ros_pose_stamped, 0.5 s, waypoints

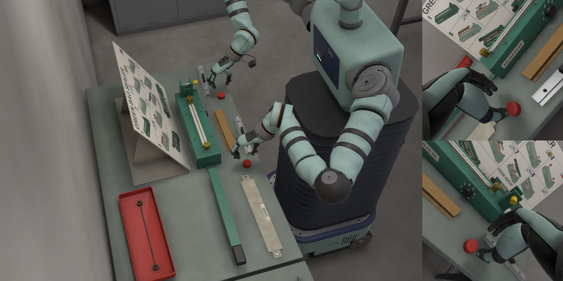R 397 -207 66, 0 -1 -100, 100 0 0, 36, tips 13 15 104, 18 64 105, 4 64 105. L 412 129 62, 0 -1 -100, -99 14 0, 36, tips 13 -15 104, 17 -64 105, 4 -64 105. Base. Camera 744 1012 1245, -16 -63 -76, -96 27 -3
right_pose: {position: {x: 0.3975, y: -0.2065, z: 0.0657}, orientation: {x: 0.708, y: 0.706, z: -0.002, w: 0.002}}
right_gripper: {position: 0.0362}
right_thumb: {thumb_x: 0.0132, thumb_y: 0.0150, thumb_z: 0.1044}
right_index: {index_x: 0.0180, index_y: 0.0638, index_z: 0.1054}
right_middle: {middle_x: 0.0035, middle_y: 0.0637, middle_z: 0.1049}
left_pose: {position: {x: 0.4116, y: 0.1287, z: 0.0616}, orientation: {x: 0.657, y: -0.754, z: 0.004, w: 0.003}}
left_gripper: {position: 0.0358}
left_thumb: {thumb_x: 0.0125, thumb_y: -0.0154, thumb_z: 0.1042}
left_index: {index_x: 0.0175, index_y: -0.0635, index_z: 0.1053}
left_middle: {middle_x: 0.0036, middle_y: -0.0640, middle_z: 0.1049}
base: {forward: 0.0000, left: 0.0000, turn_left: 0.000}

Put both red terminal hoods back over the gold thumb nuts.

right_pose: {position: {x: 0.3963, y: -0.2023, z: 0.0176}, orientation: {x: 0.706, y: 0.708, z: -0.001, w: 0.002}}
right_gripper: {position: 0.0363}
right_thumb: {thumb_x: 0.0134, thumb_y: 0.0148, thumb_z: 0.1044}
right_index: {index_x: 0.0183, index_y: 0.0643, index_z: 0.1052}
right_middle: {middle_x: 0.0038, middle_y: 0.0646, middle_z: 0.1048}
left_pose: {position: {x: 0.4055, y: 0.1296, z: 0.0171}, orientation: {x: 0.708, y: -0.706, z: -0.003, w: 0.003}}
left_thumb: {thumb_x: 0.0129, thumb_y: -0.0157, thumb_z: 0.1042}
left_index: {index_x: 0.0175, index_y: -0.0637, index_z: 0.1054}
left_middle: {middle_x: 0.0036, middle_y: -0.0641, middle_z: 0.1048}
